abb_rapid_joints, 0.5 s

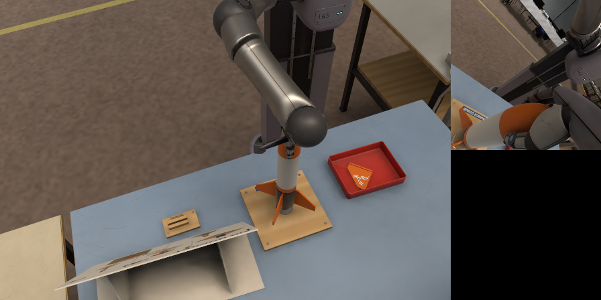R joints 113 35 53 60 -44 -113 -151, 488 -234 1069, 0 0 -100, -98 17 0, 41, tips 13 13 105, 18 65 106, 4 67 106, -11 60 102. Torso joints 834. Base. Camera 994 -426 1780, -60 6 -80, 21 97 -8
MoveAbsJ [112.7,34.5,52.6,60.5,-44.3,-112.6,-150.8], vmax, fine, tool0;
g_MoveTo 40.9;
Set_thumb [12.9,12.6,104.7];
Set_index [18.0,65.5,105.6];
Set_middle [3.9,66.8,105.7];
Set_ring [-10.5,59.9,102.2];
Set_torso [833.8];
Set_base [0.0,0.0,0.0];

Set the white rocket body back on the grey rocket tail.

MoveAbsJ [118.4,47.8,48.9,70.3,-30.7,-91.8,-110.7], vmax, fine, tool0;
g_MoveTo 26.3;
Set_thumb [14.4,45.7,94.7];
Set_index [16.9,45.4,100.6];
Set_middle [4.5,53.6,102.5];
Set_ring [-9.8,56.8,101.0];
Set_base [-0.1,0.0,0.0];
